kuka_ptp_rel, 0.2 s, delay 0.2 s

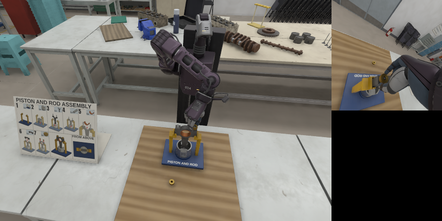R joints 138 -2 -119 94 103 -75 109, 477 71 228, 0 0 -100, 91 -43 0, 16, tips 12 20 104, 13 59 105, 5 36 62, -8 34 55, -18 33 49. Torso joints 558. Base. Camera 998 111 789, -70 -23 -68, -30 95 0

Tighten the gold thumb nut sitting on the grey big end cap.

PTP_REL {A1 -2.25, A2 7.65, A3 2.20, A4 5.47, A5 -6.23, A6 10.10, A7 -16.77}
GRIP(15.7)
